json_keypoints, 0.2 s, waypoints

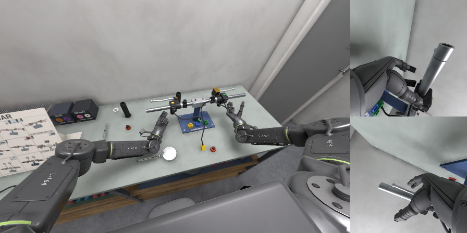R 529 -488 158, 68 -28 68, 73 16 -67, 76, tips 13 -5 105, 20 84 105, 5 84 105, -8 33 55, -18 33 50. L 572 -70 132, 50 -65 57, -74 1 67, 77, tips 12 5 104, 20 -84 105, 6 -84 105, -8 -34 56, -18 -32 50. Base. Head -14 50. Camera 129 -20 637, 62 -15 -77, -24 -97 0
{"right": {"points": [447.8, -454.6, 76.2, 494.3, -495.8, 189.6, 564.4, -480.5, 125.7], "thumb": [12.5, -5.1, 104.5], "index": [20.0, 83.6, 105.2], "middle": [5.1, 83.5, 105.0], "ring": [-8.2, 33.5, 55.4], "little": [-18.0, 32.5, 49.7]}, "left": {"points": [511.8, 8.5, 64.0, 536.4, -69.3, 164.3, 608.2, -70.0, 99.7], "thumb": [12.4, 5.3, 104.4], "index": [20.0, -84.0, 105.3], "middle": [5.5, -83.9, 105.3], "ring": [-8.3, -33.6, 55.8], "little": [-17.6, -32.4, 50.4]}, "base": [0.0, 0.0, 0.000], "head": [-0.238, 0.872]}

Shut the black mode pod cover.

{"right": {"points": [486.0, -451.9, 43.0, 530.6, -463.8, 163.6, 601.4, -464.3, 99.6], "thumb": [12.7, -4.7, 104.6], "index": [20.0, 83.8, 105.2], "middle": [5.1, 83.7, 105.0], "ring": [-8.3, 33.4, 54.9], "little": [-17.4, 32.6, 48.9]}, "left": {"points": [510.6, 7.6, 65.0, 535.9, -70.2, 165.1, 607.2, -70.9, 100.2], "thumb": [12.5, 4.7, 104.4], "index": [19.9, -83.4, 105.3], "middle": [5.5, -83.4, 105.3], "ring": [-8.4, -33.5, 55.8], "little": [-18.1, -33.3, 49.0]}, "base": [0.0, 0.2, 0.000]}
